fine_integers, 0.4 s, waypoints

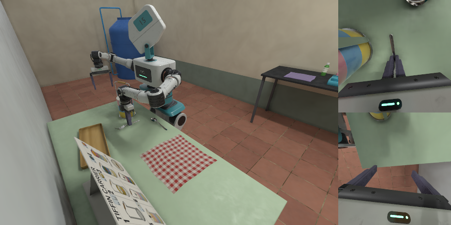R 339 -330 179, 0 0 -100, 96 -28 0, 128. L 363 87 12, 0 0 -100, 3 100 0, 7. Base. Camera 791 1009 666, -57 -64 -51, -74 67 -2
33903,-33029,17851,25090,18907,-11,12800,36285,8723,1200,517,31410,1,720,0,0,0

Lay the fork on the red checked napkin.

33924,-33024,17854,25089,18908,-12,12800,36713,9876,5654,-2480,31316,-12,0,-5,7,2
